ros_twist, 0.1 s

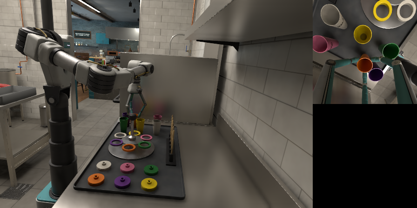R 445 41 84, -1 0 -100, -100 -2 1, 43, tips 0 -28 199, 24 13 199, -25 15 199. Base. Camera 639 -1026 462, -6 96 -26, 100 8 6

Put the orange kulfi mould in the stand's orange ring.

twist: {linear: {x: 0.000, y: 0.000, z: 0.020}, angular: {x: 0.00, y: 0.00, z: 0.00}}
gripper: {position: 0.028}
thumb: {thumb_x: 0.000, thumb_y: 0.000, thumb_z: 0.000}
index: {index_x: 0.000, index_y: 0.000, index_z: 0.000}
middle: {middle_x: 0.000, middle_y: 0.000, middle_z: 0.000}
cmd_vel: {linear: {x: 0.000, y: 0.000}, angular: {z: 0.00}}
